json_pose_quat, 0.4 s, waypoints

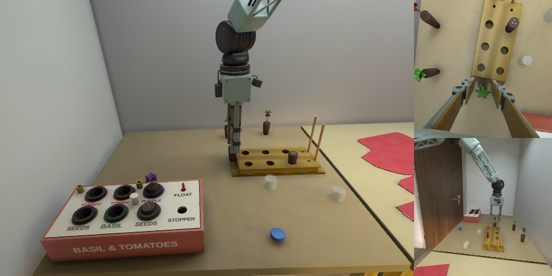R 520 -802 85, 0 1 -100, -5 100 1, 51. Base. Camera 606 -108 487, 1 -88 -48, -100 1 -4
{"arm": {"position": [0.520, -0.802, 0.085], "rotation": [0.002, 0.023, -1.000, -0.003], "gripper": 0.051}, "base": [0.000, 0.000, 0.000]}

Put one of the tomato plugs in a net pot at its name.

{"arm": {"position": [0.520, -0.802, 0.081], "rotation": [0.000, 0.022, -1.000, -0.001], "gripper": 0.029}}
